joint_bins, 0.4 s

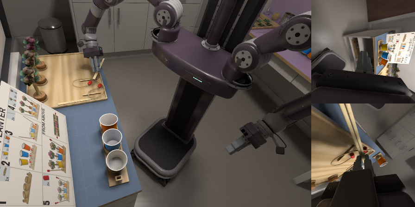R joints 73 55 55 42 -147 -67 -127, 259 -460 74, 34 62 -71, -57 74 37, 12. L joints 78 33 36 126 91 44 50, 246 326 181, 64 -31 -70, 45 -59 67, 0. Torso joints 766. Base. Camera 729 242 762, -58 -34 -75, -64 76 15

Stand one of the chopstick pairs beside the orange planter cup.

115 107 138 161 149 139 219 0 128 128 128 128 128 128 128 0 128 128 128 128
